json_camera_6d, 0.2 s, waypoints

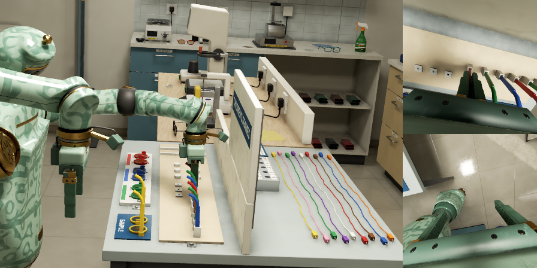R -259 134 1363, -6 96 28, 6 28 -96, 110. L -21 139 1959, -3 96 28, 6 28 -96, 7. Base. Camera 751, 6 -96 -28
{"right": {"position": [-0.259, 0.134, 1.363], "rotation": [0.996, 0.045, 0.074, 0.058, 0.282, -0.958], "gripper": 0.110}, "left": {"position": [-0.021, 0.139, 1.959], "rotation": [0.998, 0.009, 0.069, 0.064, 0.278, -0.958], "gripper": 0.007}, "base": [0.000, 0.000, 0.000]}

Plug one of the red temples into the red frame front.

{"right": {"position": [-0.259, 0.133, 1.362], "rotation": [0.996, 0.044, 0.074, 0.058, 0.282, -0.958], "gripper": 0.110}, "left": {"position": [-0.021, 0.116, 1.953], "rotation": [0.997, 0.012, 0.070, 0.064, 0.277, -0.959], "gripper": 0.000}, "base": [0.000, 0.000, 0.000]}
